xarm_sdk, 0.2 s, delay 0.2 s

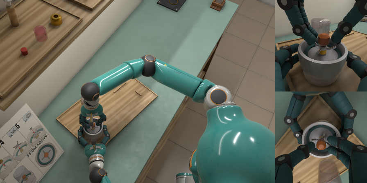R 593 -173 93, -2 3 -100, 99 17 -1, 24, tips 0 -21 146, 12 20 147, -12 20 147. L 594 -164 52, 24 -96 -16, -97 -25 1, 84, tips 0 54 145, 12 -48 147, -12 -48 147. Base. Camera 460 494 1321, -3 -57 -82, -99 -7 9
right.set_servo_cartesian([593.4, -172.6, 93.1, -179.2, -1.8, 99.6])
right.set_gripper_position(161)
right.move_thumb(0.0, -20.9, 145.6)
right.move_index(11.5, 20.0, 146.6)
right.move_middle(-11.5, 20.2, 146.8)
left.set_servo_cartesian([594.2, -163.9, 52.2, 177.3, -80.7, -73.1])
left.set_gripper_position(568)
left.move_thumb(0.0, 53.6, 145.3)
left.move_index(11.5, -47.6, 146.7)
left.move_middle(-11.5, -48.0, 146.5)
base.move(0.0, 0.0, 0.0)

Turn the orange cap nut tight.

right.set_servo_cartesian([594.7, -173.6, 93.6, -180.6, -1.5, 151.7])
right.set_gripper_position(160)
right.move_thumb(0.0, -21.4, 145.5)
right.move_index(11.5, 20.3, 146.5)
right.move_middle(-11.5, 19.6, 146.8)
left.set_servo_cartesian([594.4, -163.8, 51.7, 177.1, -80.6, -72.9])
left.set_gripper_position(470)
left.move_thumb(0.0, 24.6, 142.9)
left.move_index(11.5, -26.6, 144.6)
left.move_middle(-11.5, -24.6, 144.5)
base.move(0.0, 0.1, 0.0)
